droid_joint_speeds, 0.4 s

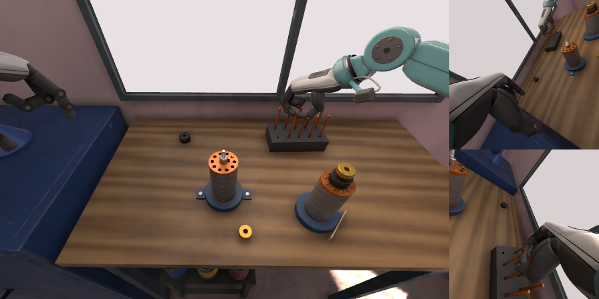R joints 103 47 -85 88 101 -55 -16, 608 -173 959, 5 6 -100, 58 81 8, 0, tips 18 36 105, 19 53 108, 7 43 70. L joints 149 81 -104 127 104 -76 19, 419 288 1078, 0 0 -100, -87 50 0, 48, tips 15 -3 124, 15 -90 125, 6 -44 74. Torso joints 213. Base. Head 1 46. Camera 189 1 1267, 69 1 -72, 2 -100 0

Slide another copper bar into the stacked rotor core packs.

[0.36, -0.07, 0.01, 0.14, 0.07, -0.22, 0.34, 1.00, -0.002, 0.006, 0.000, 0.000, 0.000, 0.000, 0.000, 0.000, -0.008, -0.01, 0.00, -0.01, 0.00, -0.01, 0.01, 0.00, 0.49, 0.000, 0.000, 0.000, 0.000, 0.000, 0.000, 0.000, 0.000, 0.000, 0.002, 0.000, 0.000, 0.000, 0.00, 0.00]
